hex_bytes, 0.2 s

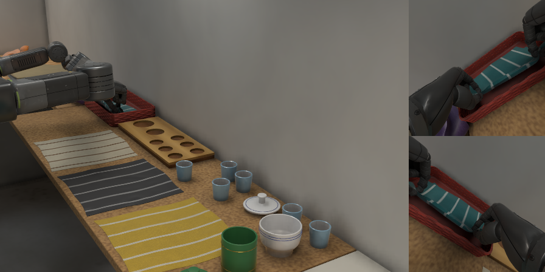R -305 556 1733, 6 98 16, 81 -14 56, 0, tips 9 41 123, 18 48 124, 6 45 63, -10 43 56, -22 42 51. L -394 557 1885, 17 98 -4, -90 14 -42, 0, tips 16 -39 123, 17 -54 124, 6 -45 63, -10 -43 56, -22 -41 51. Base. Camera 602, 0 35 94, 100 0 0

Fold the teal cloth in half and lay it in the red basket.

800800800800800800FFF7ED77284C7E78948598007FF8278027F081B7FB7F380D800800800800800800FFF7F38778457E478584F7FD808813802813815800800800800800800
